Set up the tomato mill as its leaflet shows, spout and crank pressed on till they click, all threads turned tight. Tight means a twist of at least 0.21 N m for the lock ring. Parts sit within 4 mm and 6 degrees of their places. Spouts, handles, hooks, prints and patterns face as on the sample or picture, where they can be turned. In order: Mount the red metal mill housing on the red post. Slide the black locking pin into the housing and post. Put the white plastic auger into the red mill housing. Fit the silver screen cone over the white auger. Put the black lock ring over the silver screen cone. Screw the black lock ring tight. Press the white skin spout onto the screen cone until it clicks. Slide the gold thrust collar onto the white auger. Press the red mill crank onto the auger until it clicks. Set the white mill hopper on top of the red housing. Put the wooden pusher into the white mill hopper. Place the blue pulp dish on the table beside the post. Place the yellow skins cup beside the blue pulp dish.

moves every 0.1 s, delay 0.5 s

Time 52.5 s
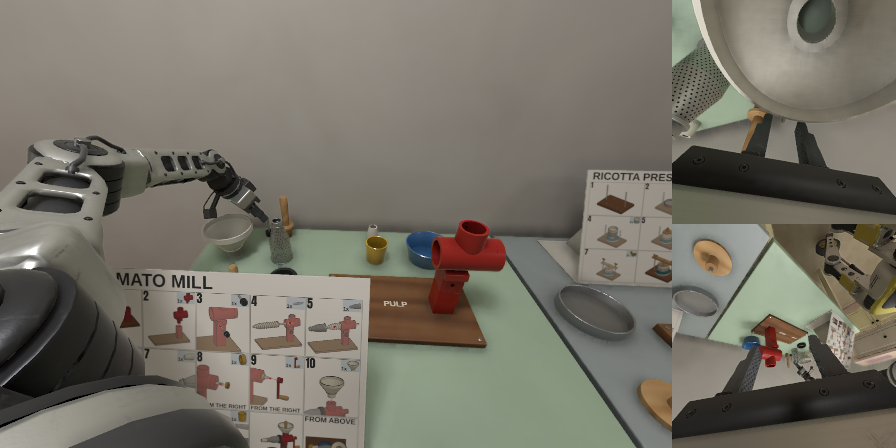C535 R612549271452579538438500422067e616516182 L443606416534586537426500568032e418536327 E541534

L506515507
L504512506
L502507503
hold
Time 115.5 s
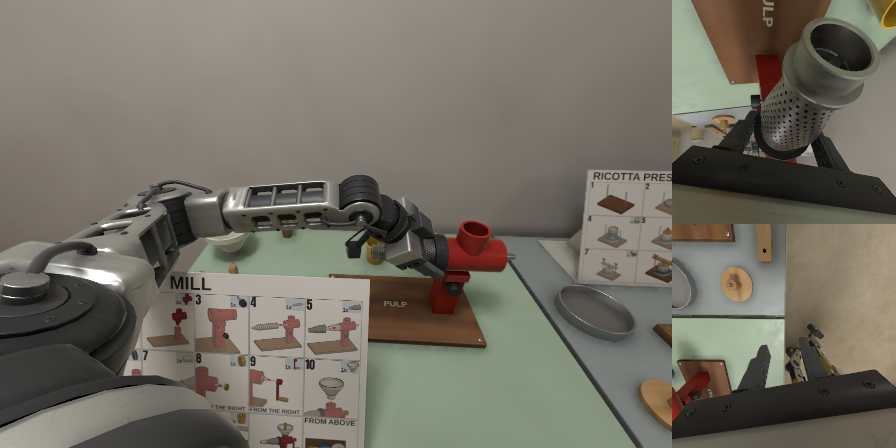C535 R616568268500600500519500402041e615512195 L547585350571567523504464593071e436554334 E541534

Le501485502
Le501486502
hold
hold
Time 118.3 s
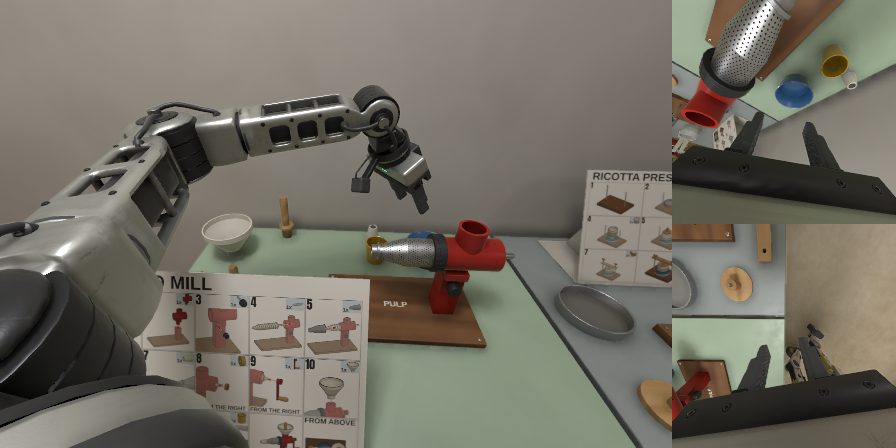C535 R616568268500600500519500402041e615512196 L538570374544586526448501585055e444530338 E541534

L482540527502487500500
L482539525502488500500
L486535522502490499500
L492529518502493499500
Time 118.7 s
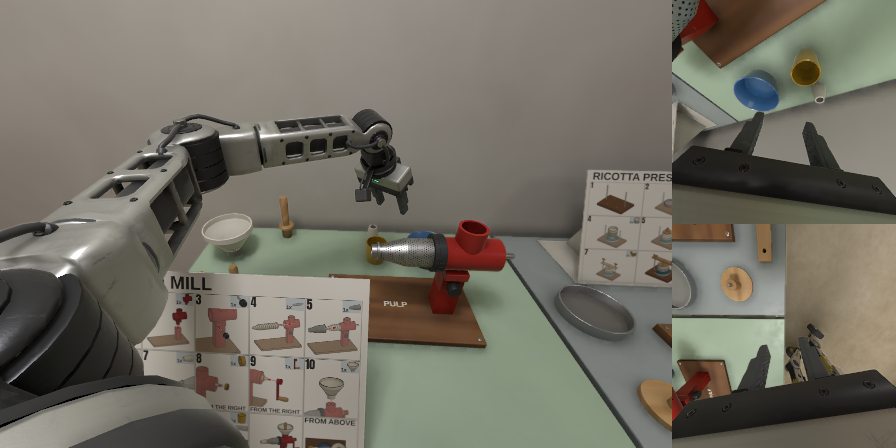C535 R616568268500600500519500402041e615512196 L531584391532588534425502566055e449534339 E541534

L498522512502496500500
L501516508
L501508505500500500500
L500503502
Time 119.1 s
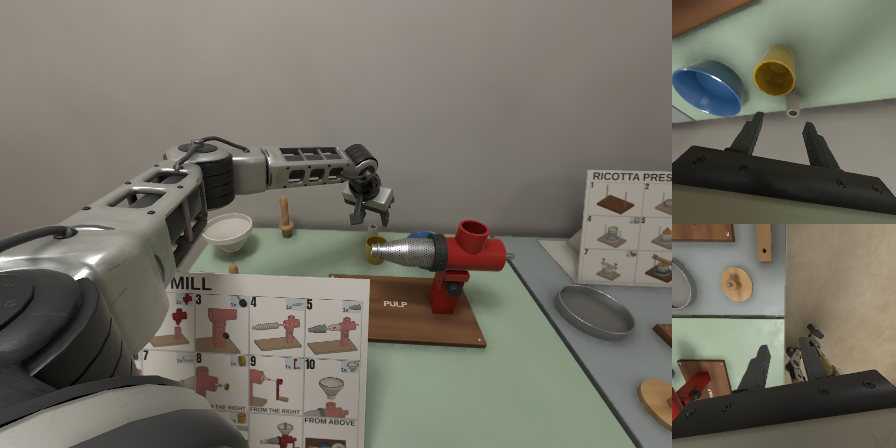C535 R616568268500600500519500402041e615512195 L523601403525588542414500551055e451541339 E541534

hold
hold
L500500500
hold
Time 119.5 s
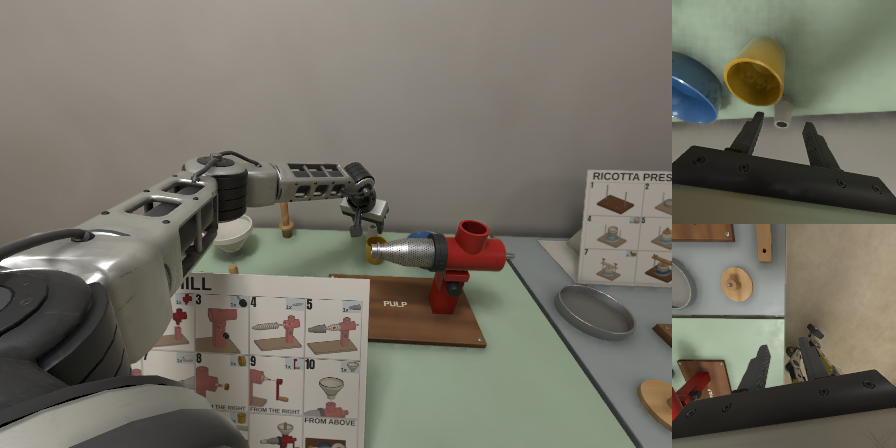C535 R616568268500600500519500402041e615512196 L522610408523587544411500546055e455545339 E541534

hold
L500500500e500495500
Le502489501
Le504488502
Le505487502
Le504487501
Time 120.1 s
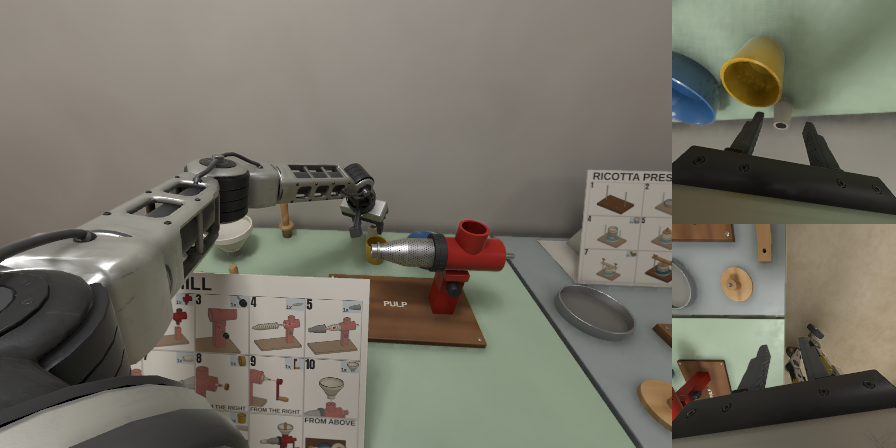C535 R616568268500600500519500402041e615512196 L522610409523587544411500547055e455546339 E541534

Le505487501
Le506487501
Le506487501
hold
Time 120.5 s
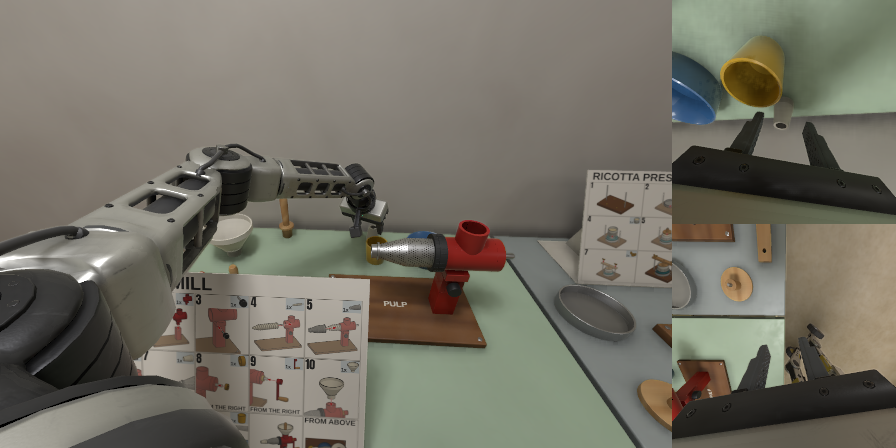C535 R616568268500600500519500402041e615512196 L522610409523587544411500547055e456542340 E541534

hold
hold
hold
L502506503
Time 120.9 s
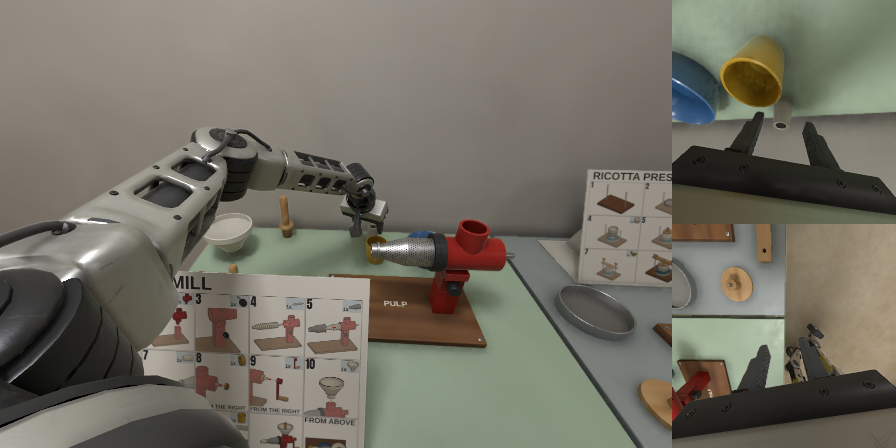C535 R616567268500600500519500402041e615512196 L522610409523587544411500547055e458536340 E541534

L504512506
L505516508
L505517509
L505517509
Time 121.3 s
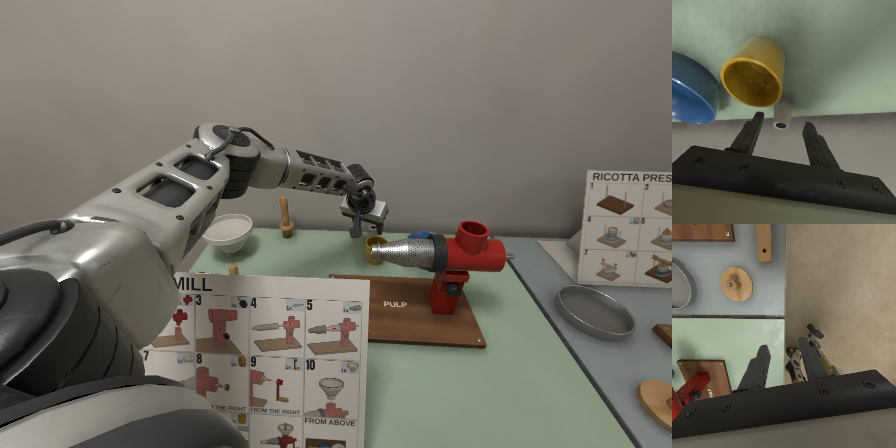C535 R616568268500600500519500402041e615512196 L522611409523587544411500546055e459535340 E541534

L505517509
L504515508
L504511506
L502506503
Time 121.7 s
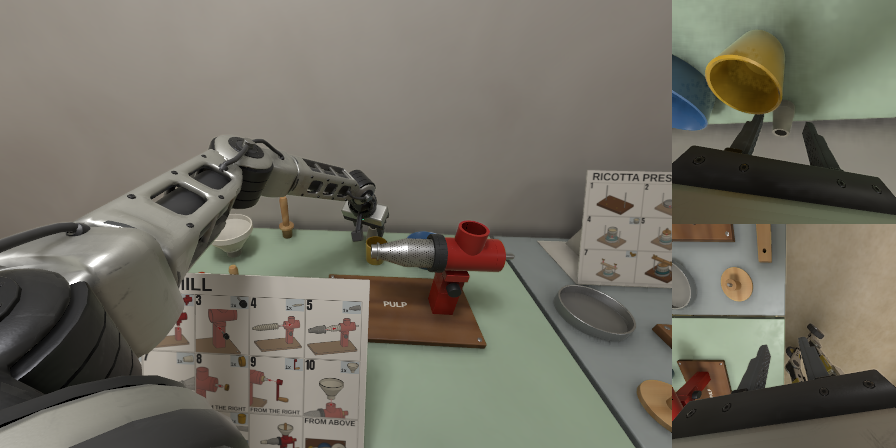C535 R616568268500600500519500402041e615512196 L524617412523587544411500546055e465541340 E541534

hold
hold
L500500500500500500460
L500500500500500500460
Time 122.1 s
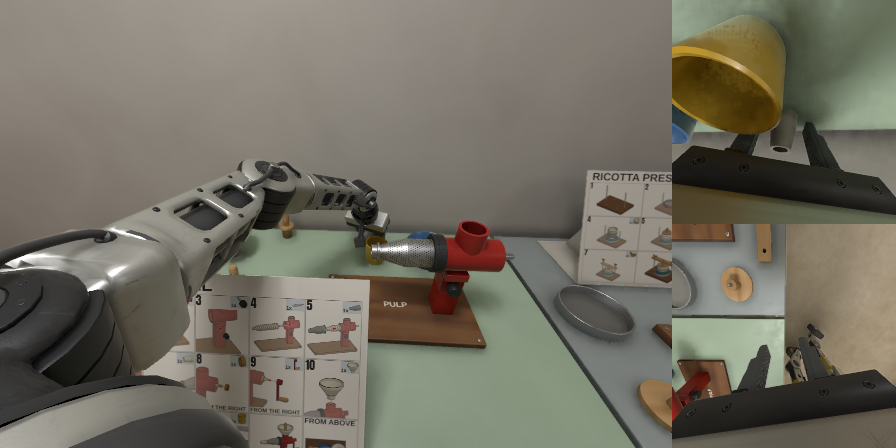C535 R616568268500600500519500402041e615512195 L525623415523587544411500547055e471547338 E541534

L500500500500500500460
L500500500500500500490
L500500500500500500490
L500500500500500500490
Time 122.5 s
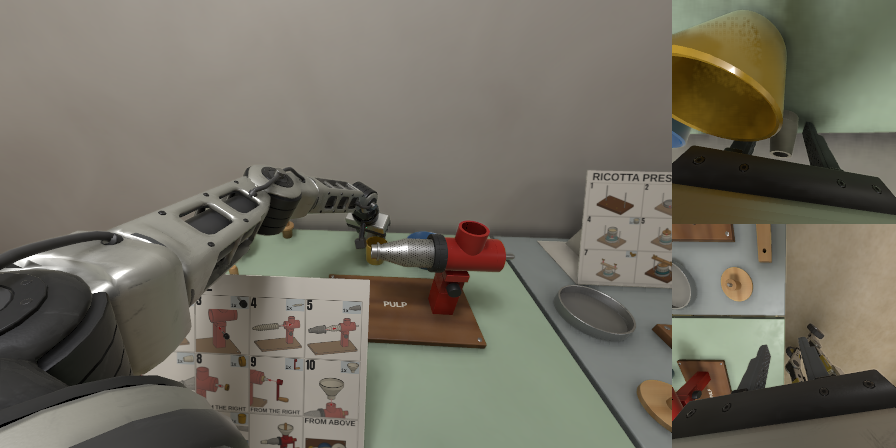C535 R616568268500600500519500402041e615512196 L526624415523587544411500547055e473549338 E541534

hold
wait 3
L499489499
L498478497499499500500
L494471492493493499500
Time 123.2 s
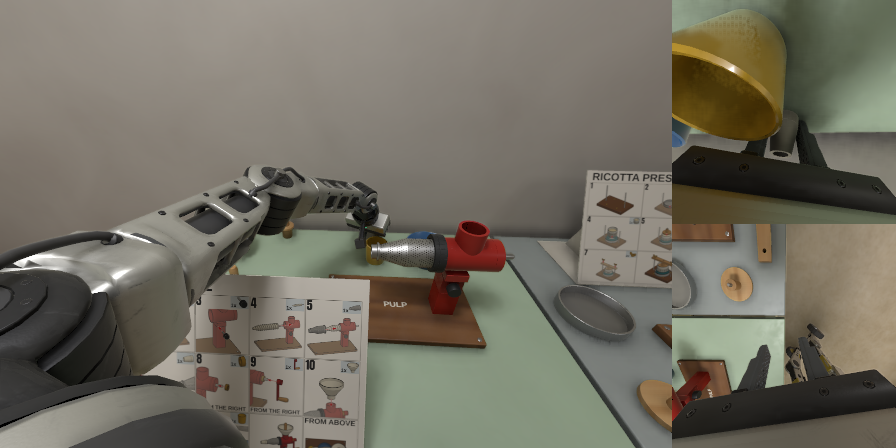C535 R616568268500600500519500402041e615512196 L526624415523587544411500547034e473549338 E541534

L490470486486487498500
L485469479482482498500
L481469473479480498500
L480471470478479498500e482477500
L481473468478479497500
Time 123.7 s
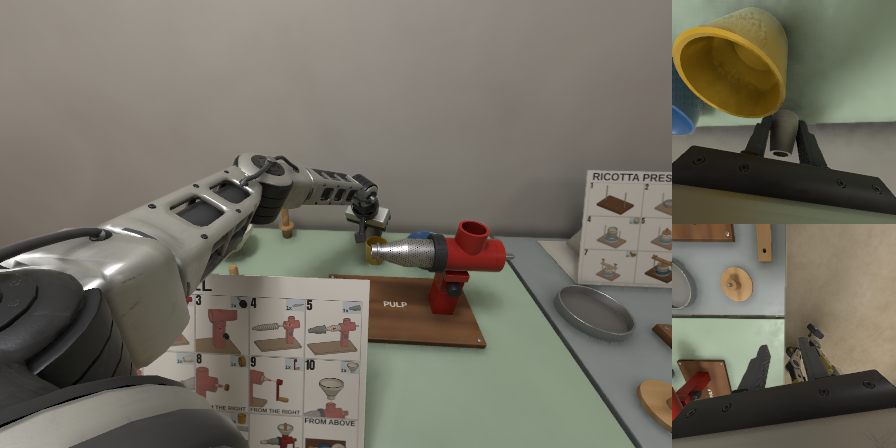C535 R616568268500600500519500402041e615512196 L525618414523587543411501545034e470545339 E541534

L483476466478479498500
L485480466477479498500
L488484467477479497500
L491487467478479497500
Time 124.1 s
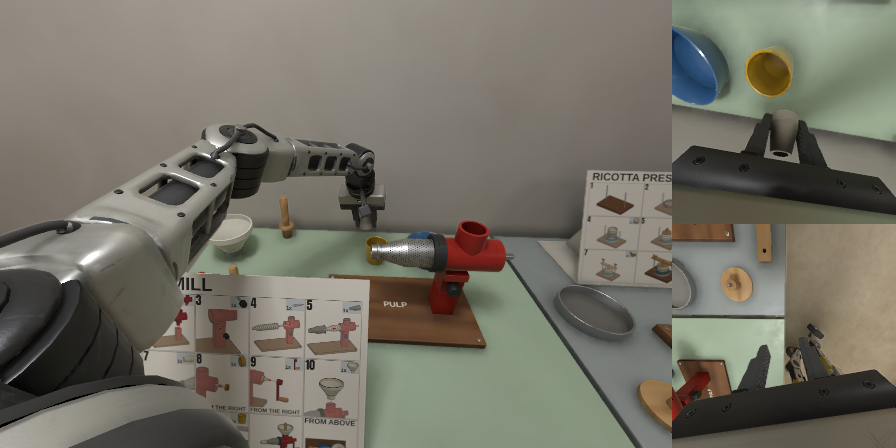C535 R616568268500600500519500402041e615512196 L518604405517596523402513516034e463535340 E541534

L494490468478479498500
L496492469478479498500
L498494470478479497500
L498495471478479497500
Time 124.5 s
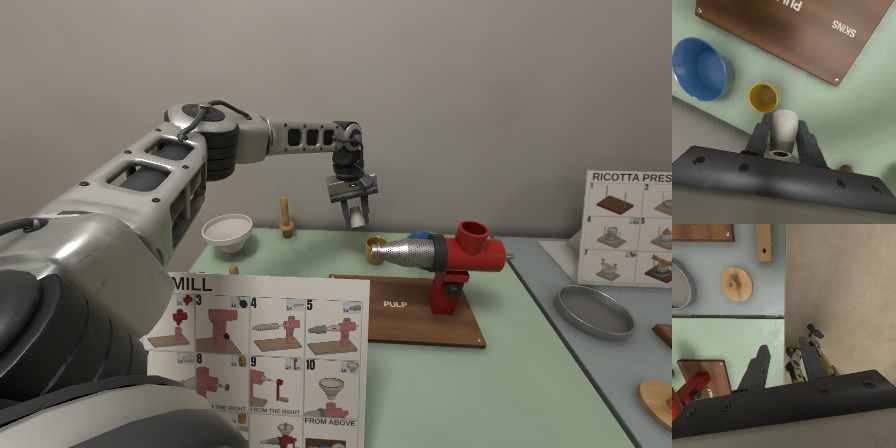C535 R616568268500600500519500402041e615512196 L511594390518598496404517480034e454528340 E541534

L498497473478479498500
L499498475478479498500
L499497477478479497500
L499497478478479497500
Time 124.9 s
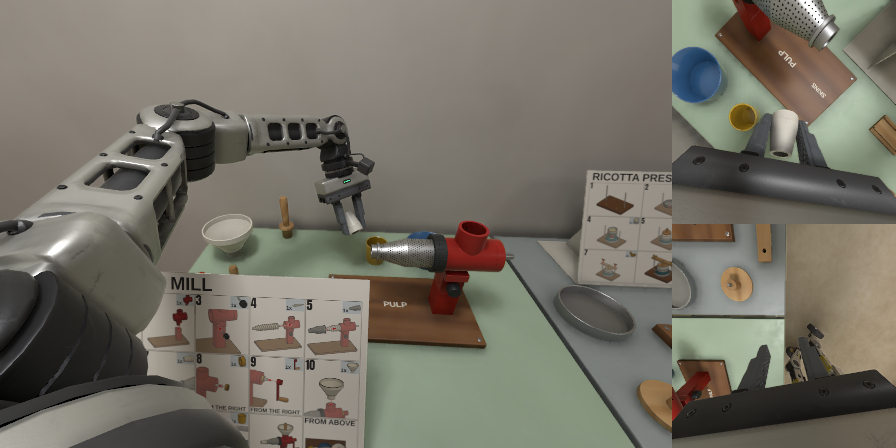C535 R616568268500600500519500402041e615512196 L509590376528592472417508446034e447528339 E541534

L498497480478479497500
L498497482479479497500
L498498484479479498500
L498498486479480498500
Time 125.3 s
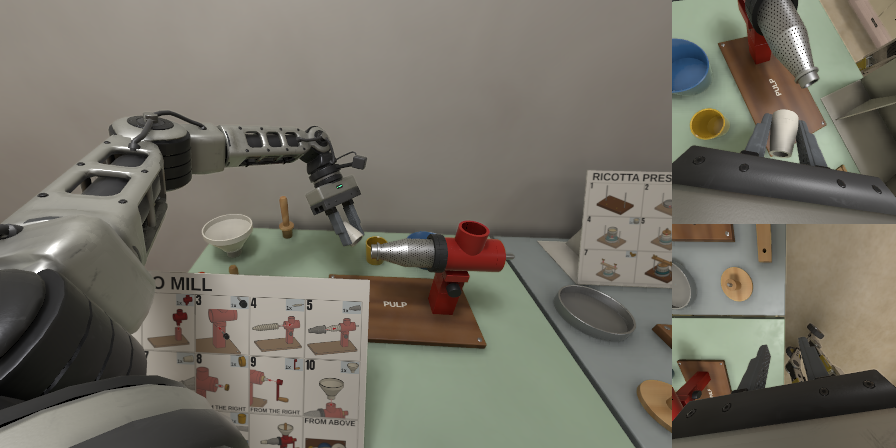C535 R616568268500600500519500402041e615512196 L509588364543578455438489422034e438531337 E541534

L500497489479480497500
L502497492480481497500
L504498496483484498500
L505499498487487499500
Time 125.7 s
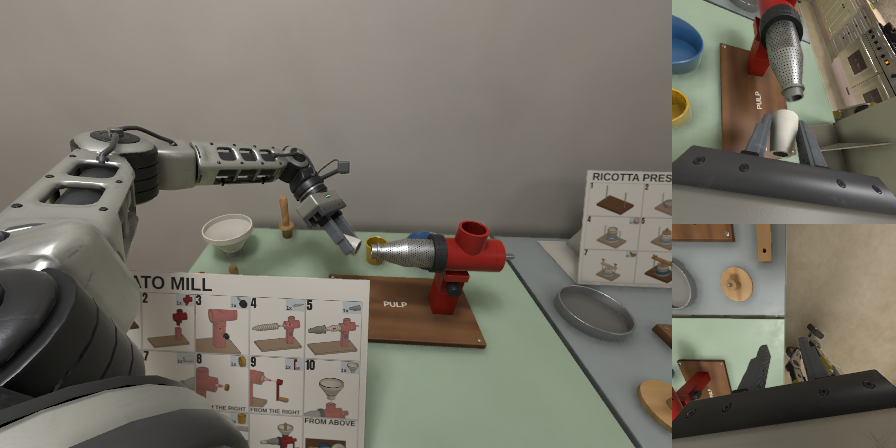C535 R616568268500600500519500402041e615512196 L508587356563559449465464414034e428535333 E541534

L506499499491491499500
L506499499495495499500
L504500499498498500500
L503500500499499500500
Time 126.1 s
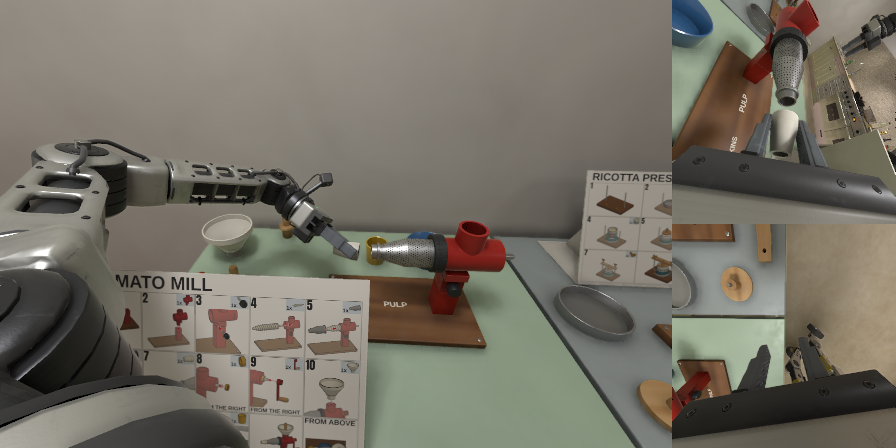C535 R616568268500600500519500402041e615512196 L508586351579541455487438422034e419537328 E541534

hold
hold
hold
L503498499501500507500
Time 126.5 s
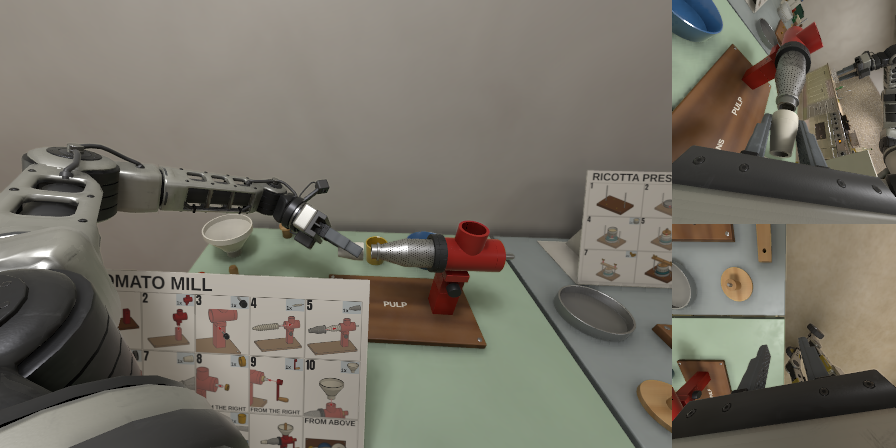C535 R616568268500600500519500402041e615512196 L511586351585535460496429429034e416538326 E541534

L505496499501499513500
L505496500501499514500
L504498501501499511500
L503500501501500506500
L503500500
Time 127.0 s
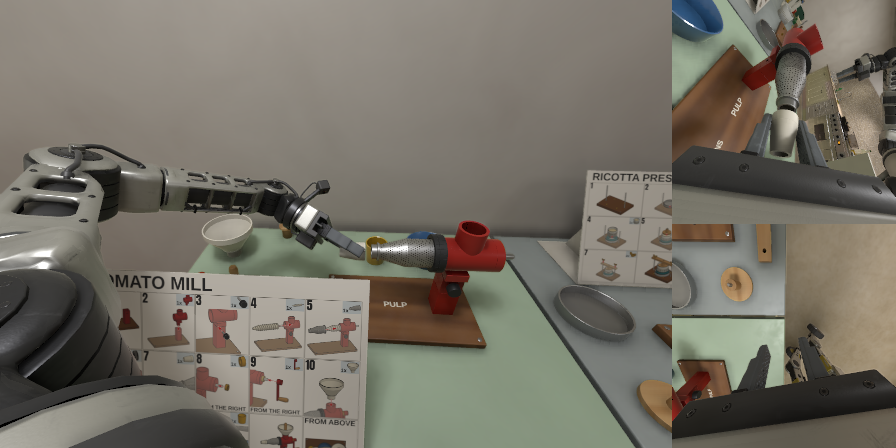C535 R616568268500600500519500402041e615512196 L511586351585534460496429430034e417538327 E541534

L502501499
L501502499
L500503500500500499500
L500503500499500497500
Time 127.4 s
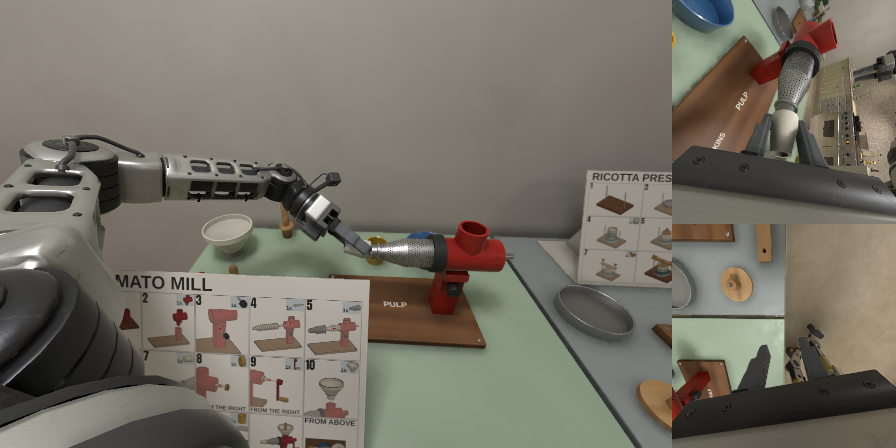C535 R616568268500600500519500402041e615512196 L513584351578550462510431429034e418536327 E541534

L501502500499500494500
L502501500500500492500
L502501500500500492500
L503501500500500492500
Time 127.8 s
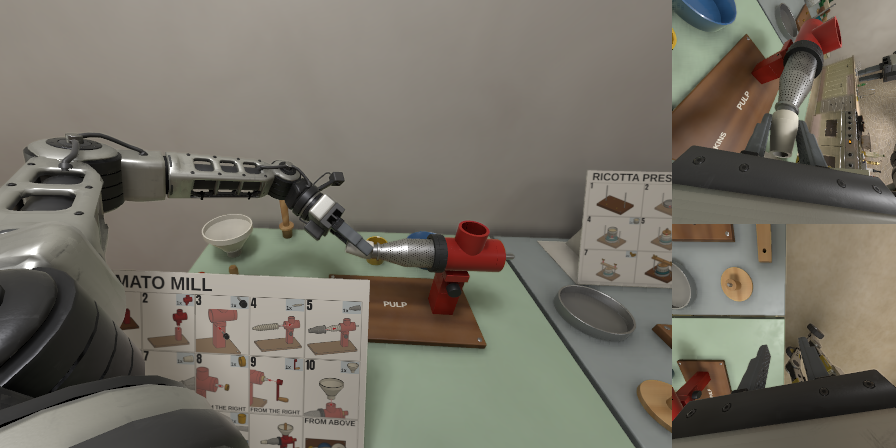C535 R616568268500600500519500402041e615512196 L514585351577552462511431428034e418536328 E541534

L506500500499500492500
L508499500499500494500
L505500500500499497500e503499503
hold
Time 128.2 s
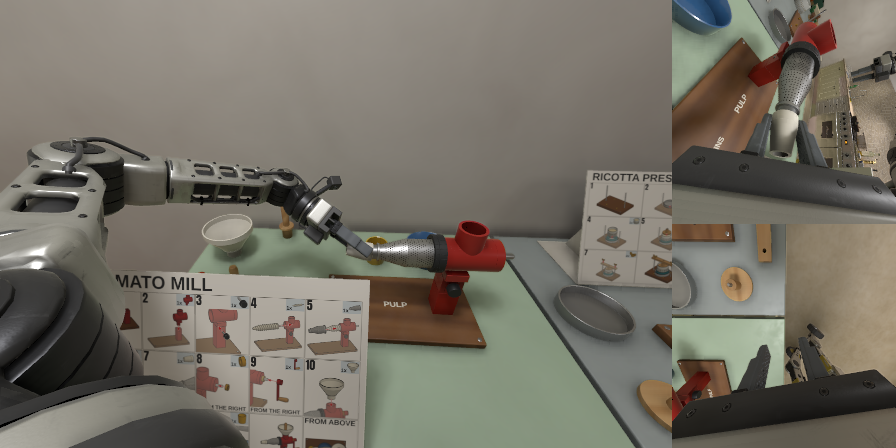C535 R616568268500600500519500402041e615512196 L515585351581545462505430429034e418537328 E541534

hold
L501500500500500500500
hold
L502500499
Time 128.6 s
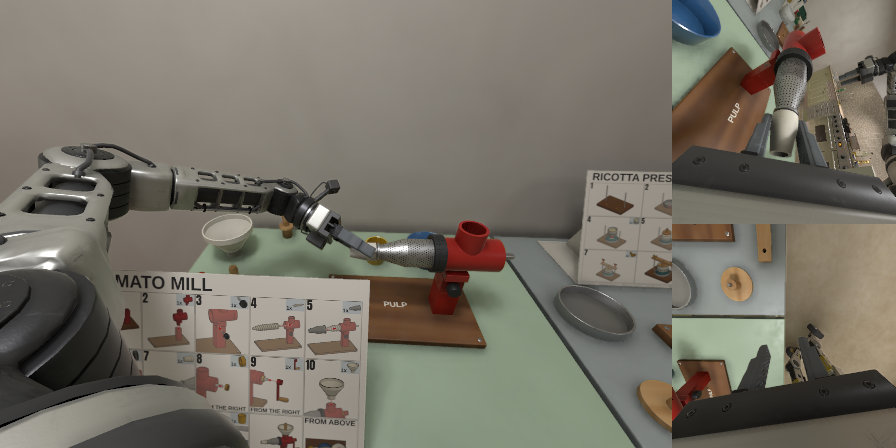C535 R616568268500600500519500402041e615512195 L517585351585535461497429430034e419539328 E541534

L504501498500499500500
L507501498
L510502497500499500500
L513502497
L516503496500499499500
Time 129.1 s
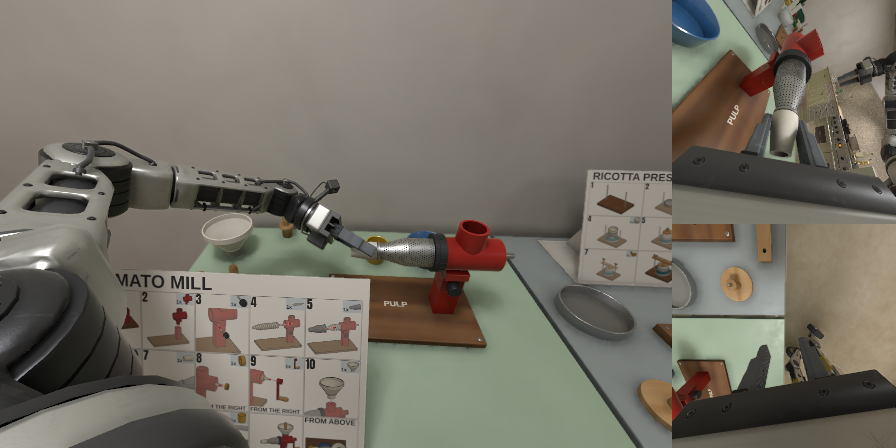C535 R616568268500600500519500402041e615512196 L517585351586534462497429429034e420537329 E541534

L518503496
L519503495500499500500
R504502500 L520503495
hold
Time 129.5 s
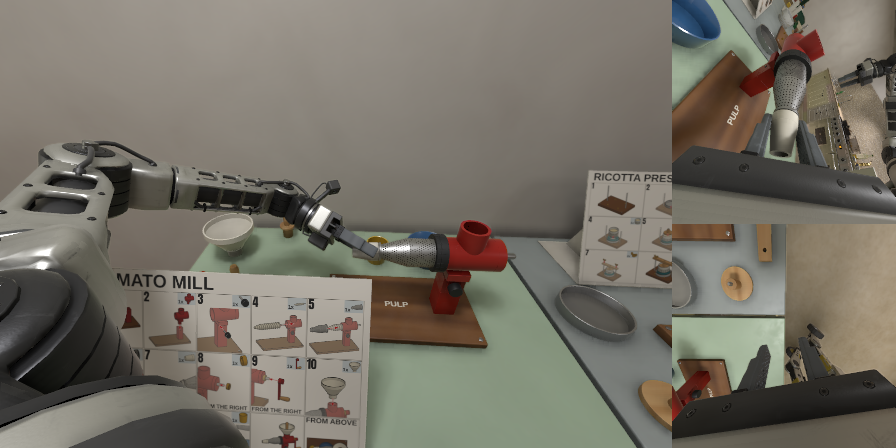C535 R616567268500600500519500402041e616512196 L518585350586534463497429429034e420538329 E541534

hold
L519504495
L518504495
L513503496500499500500
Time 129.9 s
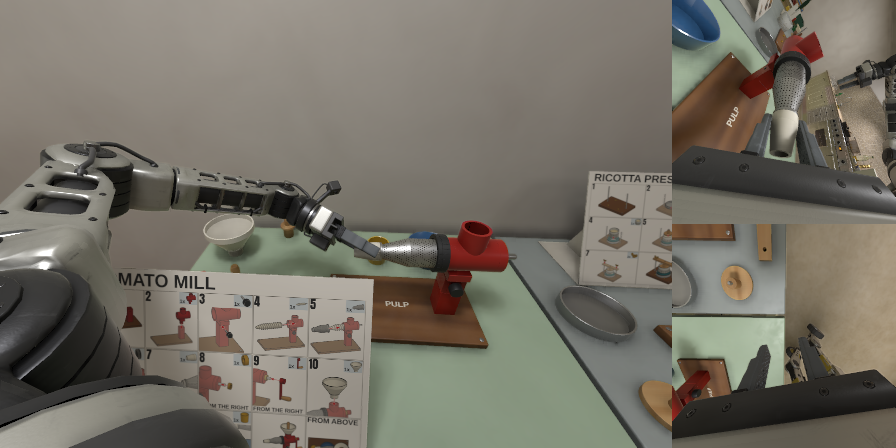C535 R616567268500600500519500402041e617512196 L519585351587533464497430429034e421538329 E541534

L508502498
R503502501 L503501499
L500501499500500500500
R500501501 L497501500
R499500501 L495501500
L495500500
